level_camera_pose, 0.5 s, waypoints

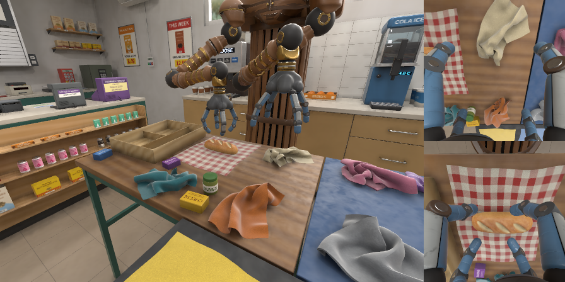R 34 293 938, 0 100 -1, 19 -1 -98, 93, tips 0 -58 178, 55 0 178, 0 55 178, -56 0 178. L 259 192 714, 0 100 0, 98 0 19, 195, tips 0 110 179, 110 0 179, 0 -110 179, -110 0 179. Base. Camera 391, -1 36 93, 100 2 0
R509573484500600499519499402093t500500500i500500500m500500500r500500500 L565548428500600500598500519195t500500500i500500500m500500500r500500500 B500500500

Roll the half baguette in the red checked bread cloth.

R508573494500600500519500402079t500508501i492500501m500492501r507500501
